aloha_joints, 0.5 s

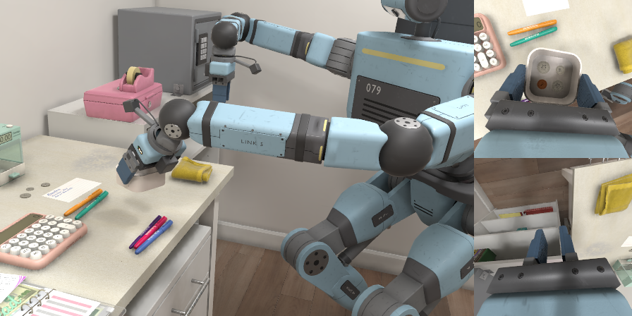R joints 107 64 -100 123 99 -90 100, 473 -326 181, 1 0 -100, 67 74 1, 24. L joints 83 10 -82 53 103 -58 143, 808 -20 116, 19 -61 -77, -95 -30 0, 85. Torso joints 125. Camera 1115 888 494, -47 -81 -34, -87 48 6
[1.451, 0.176, -1.432, 0.919, 1.797, -1.004, 2.496, 0.91, 1.866, 1.122, -1.742, 2.144, 1.725, -1.577, 1.744, 0.26, 0.125]

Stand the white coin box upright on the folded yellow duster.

[1.413, 0.094, -1.379, 0.986, 1.890, -1.179, 2.207, 0.88, 1.866, 1.122, -1.742, 2.144, 1.724, -1.576, 1.744, 0.26, 0.125]
